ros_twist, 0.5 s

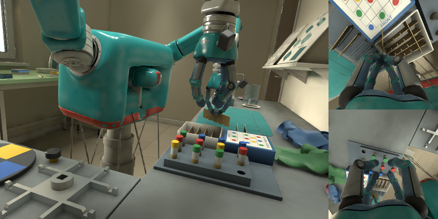R 416 -248 186, 0 0 -100, -92 39 0, 31, tips 0 -22 123, 22 0 123, 0 22 123, -22 0 123. L 383 18 111, 0 2 -100, 21 -98 -2, 0, tips 0 6 123, 8 0 122, 0 -7 123, -7 0 123. Base. Camera 508 -655 250, -42 88 -22, 89 44 8

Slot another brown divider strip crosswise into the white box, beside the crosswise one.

right_twist: {linear: {x: 0.000, y: 0.000, z: 0.000}, angular: {x: 0.00, y: 0.00, z: 0.00}}
right_gripper: {position: 0.031}
right_thumb: {thumb_x: 0.000, thumb_y: 0.000, thumb_z: 0.000}
right_index: {index_x: 0.000, index_y: 0.000, index_z: 0.000}
right_middle: {middle_x: 0.000, middle_y: 0.000, middle_z: 0.000}
right_ring: {ring_x: 0.000, ring_y: 0.000, ring_z: 0.000}
left_twist: {linear: {x: -0.045, y: -0.121, z: -0.023}, angular: {x: 0.00, y: -0.02, z: 0.92}}
left_gripper: {position: 0.000}
left_thumb: {thumb_x: 0.000, thumb_y: 0.000, thumb_z: 0.000}
left_index: {index_x: 0.000, index_y: 0.000, index_z: 0.000}
left_middle: {middle_x: 0.000, middle_y: 0.000, middle_z: 0.000}
left_ring: {ring_x: 0.000, ring_y: 0.000, ring_z: 0.000}
cmd_vel: {linear: {x: 0.000, y: 0.000}, angular: {z: 0.000}}
